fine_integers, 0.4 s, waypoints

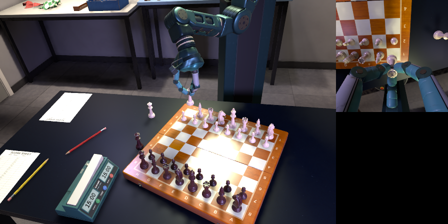R 313 -384 130, 4 -2 -100, -96 -28 -3, 9, tips 0 -12 151, 11 7 152, -11 6 151. Camera 1072 -540 631, -79 7 -60, 16 98 -10
31278,-38395,12985,-25070,18823,-682,868,0,-1248,15137,1134,655,15169,-1069,617,15142

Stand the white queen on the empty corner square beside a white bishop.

30986,-38502,11263,-25070,18889,-302,0,0,-1071,15065,907,513,15069,-867,489,15051
